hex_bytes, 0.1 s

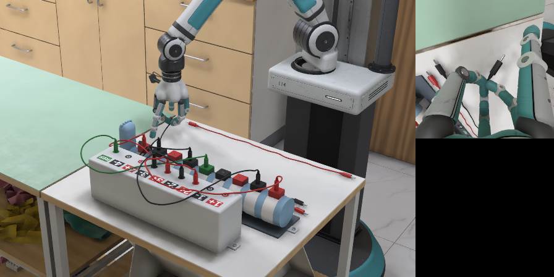R -101 961 1931, -1 100 0, 97 1 -25, 0, tips 0 -7 135, 99 -32 141, 5 5 136, -6 5 136, -94 -30 143. Base. Camera 1006, 1 46 89, 100 -1 0

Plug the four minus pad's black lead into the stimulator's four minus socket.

7FF7FD7F9800800800FFF800800800800800800800800800800800800800800800800800800
